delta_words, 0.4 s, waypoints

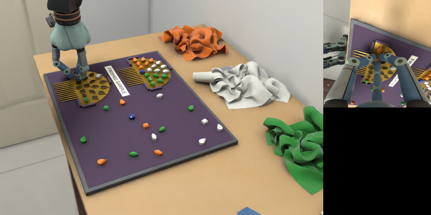R -208 501 743, 0 100 0, 97 0 25, 9, tips 0 -11 147, 11 6 147, -12 7 147. Base. Camera 1335, 2 63 77, 100 -3 0

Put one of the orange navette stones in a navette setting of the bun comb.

R down 2 tipaway 0 open 1t500499500i501501500m499501500 B501501500
